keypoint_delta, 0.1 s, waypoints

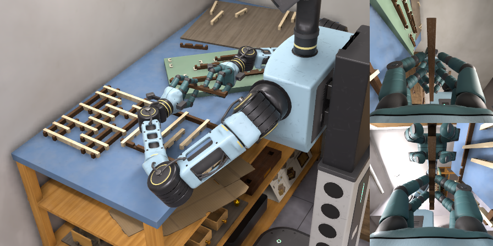R 32 946 1441, -58 -1 -82, 1 100 -2, 6, tips 19 -10 130, 19 12 131, -19 12 131, -19 -10 130. L -36 949 1468, 56 0 83, -1 -100 1, 22, tips 19 20 130, 19 -19 131, -19 -19 131, -19 19 131. Base. Camera 1911, -3 60 80, 100 6 0

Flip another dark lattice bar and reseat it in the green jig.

R499500500501506501501494501t500511495i500481491m500481491r500517491 L490499480500498500500507500t500500500i500499500m500499500r500501500 B500501500
